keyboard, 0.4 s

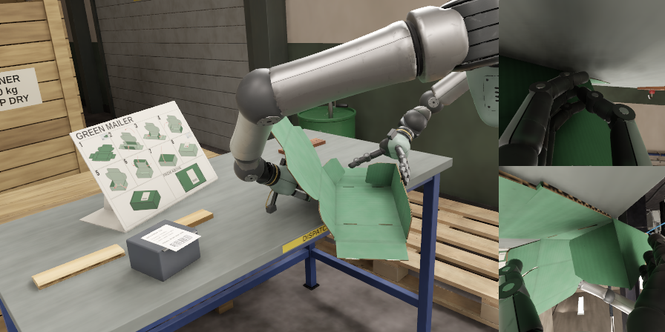R 340 493 1281, -66 46 -59, 66 -1 -75, 126, tips 0 -90 136, 23 88 138, 0 88 138, -23 87 138. L 125 497 1195, 67 53 52, -61 0 79, 0, tips 0 2 141, 23 0 143, 0 -10 146, -23 -1 143. Base. Camera 541, -3 33 94, 100 8 0

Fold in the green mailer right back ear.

R> x1 L> a4 z2 thumb 0 13 6 index 0 -6 2 middle 0 -8 4 ring 0 -7 3
